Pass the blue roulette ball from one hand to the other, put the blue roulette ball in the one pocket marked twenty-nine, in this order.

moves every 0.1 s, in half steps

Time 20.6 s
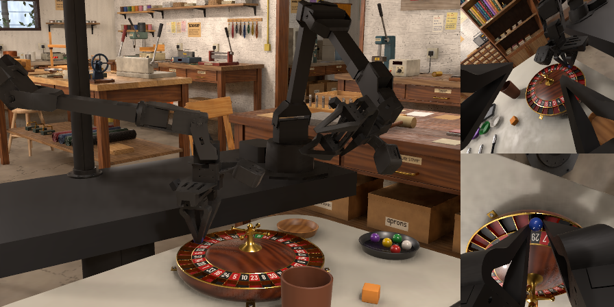C513 R484592483501600504531496595027 L533548490417514446469569565066

hold
hold
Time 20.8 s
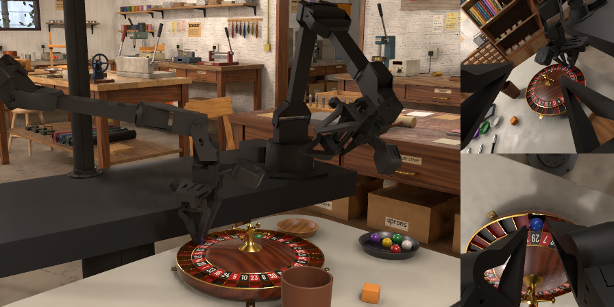C513 R483593483501600504531496595027 L533548490417514446469569565066

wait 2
R510450506500500492500
R512420506500500488500
R510392506500500486500
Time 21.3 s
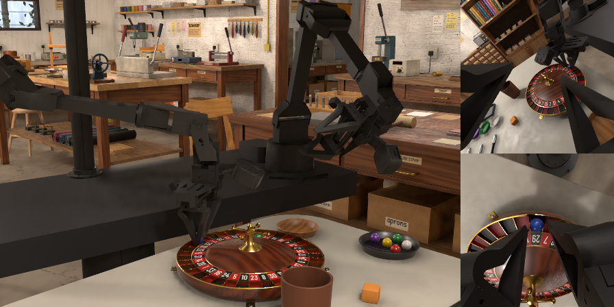C513 R483593483500600504531497595027 L533548490417514446469569565066

R508368508
R494362506502500486500
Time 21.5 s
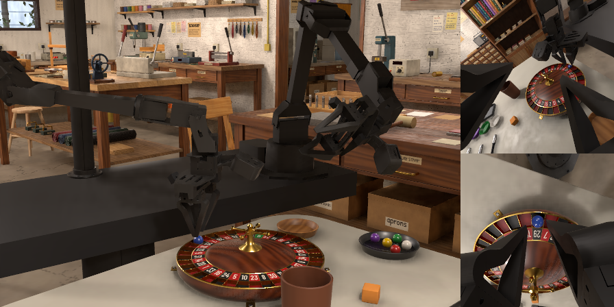C513 R483587483501600503531496595027 L533548490417514446469569565066

R480372504502498490539
R474390502
